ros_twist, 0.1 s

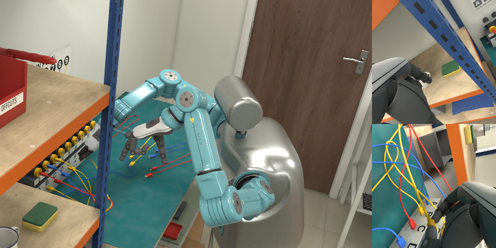R 669 -145 920, 49 -21 -85, 38 93 -1, 2, tips 17 34 106, 18 57 108, 7 45 62. L 475 299 1210, 0 0 -100, -100 0 0, 72, tips 15 12 123, 16 -105 124, 6 -44 74. Base. Camera 565 1471 1938, -14 -88 -46, -99 9 14

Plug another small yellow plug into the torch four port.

right_twist: {linear: {x: 0.112, y: -0.044, z: -0.025}, angular: {x: 0.01, y: -0.03, z: 0.04}}
right_gripper: {position: 0.000}
right_thumb: {thumb_x: 0.000, thumb_y: 0.000, thumb_z: 0.000}
right_index: {index_x: 0.000, index_y: 0.000, index_z: 0.000}
right_middle: {middle_x: 0.000, middle_y: 0.000, middle_z: 0.000}
left_twist: {linear: {x: 0.000, y: 0.000, z: 0.000}, angular: {x: 0.00, y: 0.00, z: 0.00}}
left_gripper: {position: 0.072}
left_thumb: {thumb_x: 0.000, thumb_y: 0.000, thumb_z: 0.000}
left_index: {index_x: 0.000, index_y: 0.000, index_z: 0.000}
left_middle: {middle_x: 0.000, middle_y: 0.000, middle_z: 0.000}
cmd_vel: {linear: {x: 0.000, y: 0.000}, angular: {z: 0.00}}
